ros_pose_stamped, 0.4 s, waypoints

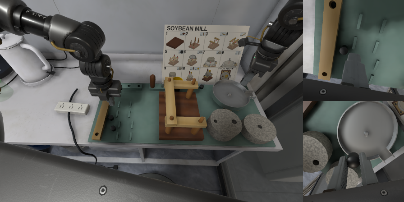R 589 -279 961, 0 1 -100, 94 -34 0, 22. L 418 254 880, 1 0 -100, 16 -99 0, 0. Base. Head 12 55. Camera 121 14 1379, 56 12 -82, 21 -98 0
right_pose: {position: {x: 0.5893, y: -0.2786, z: 0.9608}, orientation: {x: -0.818, y: -0.575, z: -0.002, w: 0.003}}
right_gripper: {position: 0.0219}
left_pose: {position: {x: 0.4179, y: 0.2540, z: 0.8802}, orientation: {x: 0.997, y: 0.082, z: 0.003, w: 0.000}}
left_gripper: {position: 0.0000}
base: {forward: 0.0000, left: 0.0000, turn_left: 0.000}
head: {pan: 0.211, tilt: 0.960}

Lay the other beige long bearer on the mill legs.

right_pose: {position: {x: 0.5891, y: -0.2779, z: 0.9612}, orientation: {x: -0.818, y: -0.575, z: -0.002, w: 0.003}}
right_gripper: {position: 0.0000}
left_pose: {position: {x: 0.4082, y: 0.3041, z: 0.8449}, orientation: {x: 0.996, y: 0.086, z: 0.002, w: 0.000}}
left_gripper: {position: 0.0419}
